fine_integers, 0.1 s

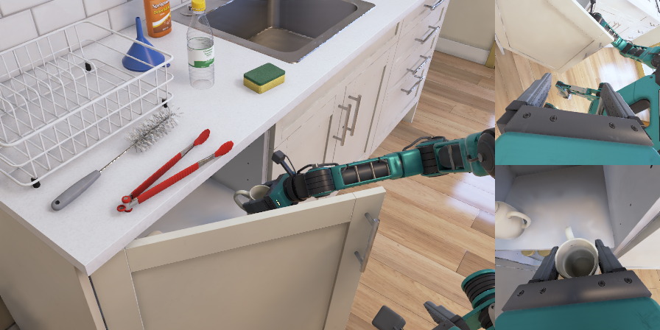R 451 -515 672, 62 -46 -63, -60 -80 0, 65. L 357 57 974, -10 -75 -66, -87 -26 43, 94. Camera 615 339 1539, -12 -75 -65, -99 14 2
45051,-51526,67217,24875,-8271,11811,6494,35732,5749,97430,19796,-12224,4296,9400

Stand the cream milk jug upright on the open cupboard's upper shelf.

48832,-54896,65528,24799,-8324,11796,4795,35741,5757,97401,19792,-12223,4292,9400
